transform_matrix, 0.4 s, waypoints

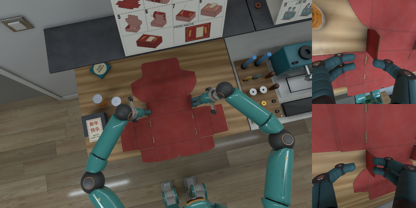R 611 -141 79, 0 28 -96, -2 96 28, 35, tips 0 -27 130, 12 25 131, -12 25 131. L 605 164 77, 2 -27 -96, 1 -96 27, 36, tips 0 27 130, 12 -26 131, -12 -26 131. Base. Camera 449 119 1193, 18 -3 -98, -20 -98 0
right matrix: -1.000 -0.018 0.003 0.611 -0.016 0.959 0.282 -0.141 -0.008 0.281 -0.960 0.079; gripper: 0.035; thumb: 0.000 -0.027 0.130; index: 0.012 0.025 0.131; middle: -0.012 0.025 0.131
left matrix: 1.000 0.007 0.017 0.605 0.011 -0.962 -0.272 0.164 0.015 0.272 -0.962 0.077; gripper: 0.036; thumb: 0.000 0.027 0.130; index: 0.012 -0.026 0.131; middle: -0.012 -0.026 0.131
base: 0.000 0.000 0.000

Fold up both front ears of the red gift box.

right matrix: -1.000 -0.013 -0.004 0.454 -0.013 0.962 0.272 -0.181 0.000 0.272 -0.962 0.054; thumb: 0.000 -0.026 0.129; index: 0.012 0.026 0.131; middle: -0.012 0.026 0.131
left matrix: 1.000 0.010 0.005 0.449 0.011 -0.967 -0.255 0.201 0.003 0.255 -0.967 0.052; gripper: 0.035; thumb: 0.000 0.026 0.130; index: 0.012 -0.025 0.131
